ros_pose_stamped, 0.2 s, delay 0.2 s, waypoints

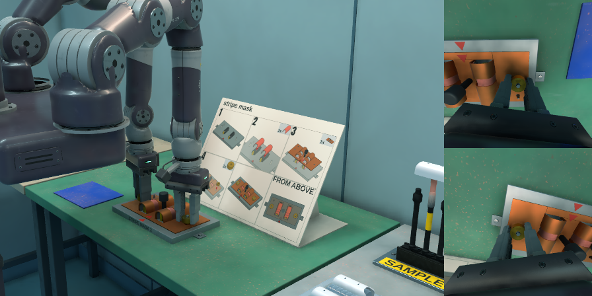R 357 -21 37, 0 1 -100, -51 86 1, 27. L 335 168 36, 1 -1 -100, 8 100 -1, 27. Base. Camera -299 -1087 595, 55 78 -29, 82 -58 0
right_pose: {position: {x: 0.3567, y: -0.0208, z: 0.0373}, orientation: {x: 0.265, y: -0.964, z: -0.004, w: 0.000}}
right_gripper: {position: 0.0272}
left_pose: {position: {x: 0.3347, y: 0.1680, z: 0.0359}, orientation: {x: 0.039, y: 0.999, z: -0.003, w: 0.005}}
left_gripper: {position: 0.0272}
base: {forward: 0.0000, left: 0.0000, turn_left: 0.000}

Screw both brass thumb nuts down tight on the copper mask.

right_pose: {position: {x: 0.3564, y: -0.0220, z: 0.0377}, orientation: {x: 0.040, y: -0.999, z: -0.001, w: 0.002}}
right_gripper: {position: 0.0222}
left_pose: {position: {x: 0.3330, y: 0.1686, z: 0.0360}, orientation: {x: 0.263, y: 0.965, z: 0.003, w: 0.002}}
left_gripper: {position: 0.0213}
base: {forward: 0.0000, left: -0.0004, turn_left: 0.000}
